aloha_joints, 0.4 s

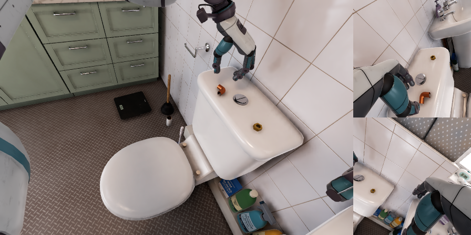R joints 146 28 -82 124 -103 98 -86, 599 54 578, 0 0 -100, 100 0 0, 119, tips 21 -14 152, 30 130 154, 6 130 155. L joints -7 101 43 108 105 -53 -19, 692 445 423, 2 7 -100, -76 65 3, 46, tips 21 -25 153, 30 -91 155, 6 -91 155. Torso joints 273. Camera 325 83 749, 30 55 -78, 92 -38 8
[-0.113, 1.765, 0.755, 1.878, 1.837, -0.917, -0.339, 0.39, 0.021, -0.025, 0.153, 0.030, -0.091, 0.155, 0.006, -0.091, 0.155, 2.556, 0.493, -1.431, 2.163, -1.792, 1.713, -1.505, 1.00, 0.021, -0.014, 0.152, 0.030, 0.130, 0.154, 0.006, 0.130, 0.155, 0.273]

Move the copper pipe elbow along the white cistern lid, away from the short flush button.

[-0.122, 1.758, 0.742, 1.896, 1.815, -0.894, -0.322, 0.39, 0.021, -0.025, 0.154, 0.030, -0.091, 0.155, 0.006, -0.091, 0.155, 2.556, 0.492, -1.431, 2.163, -1.792, 1.713, -1.505, 1.00, 0.021, -0.014, 0.152, 0.030, 0.130, 0.154, 0.006, 0.130, 0.155, 0.273]
